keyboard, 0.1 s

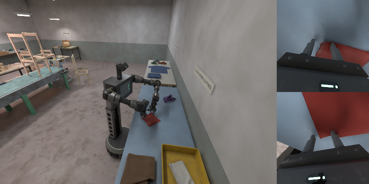R 81 1159 1250, -6 99 8, 56 10 -82, 52. L 229 1160 1357, -5 99 9, 57 10 -82, 52. Base. Camera 1180, 1 50 86, 100 -2 0

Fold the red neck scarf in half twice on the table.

R> a2 w3 z10 L> a2 r1 w3 z10
